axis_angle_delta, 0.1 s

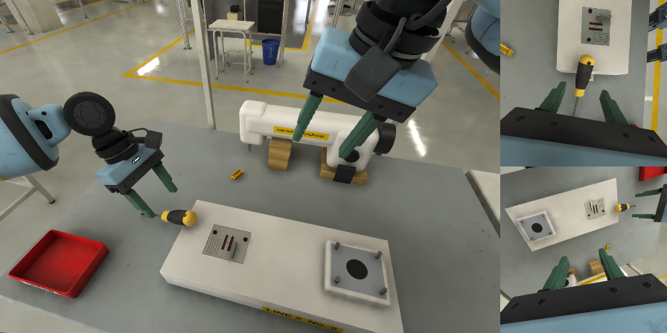R 423 -65 331, 12 22 -97, 17 96 23, 56. L 450 230 124, -13 -38 -92, -95 31 1, 64. Base. Head 6 45. Camera 163 8 527, 71 7 -70, 10 -99 0

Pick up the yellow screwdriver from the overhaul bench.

right position: 0.0 0.0 0.0
left position: -0.1 -0.1 -0.1; rotation: 0.85 0.41 -0.35 0.1
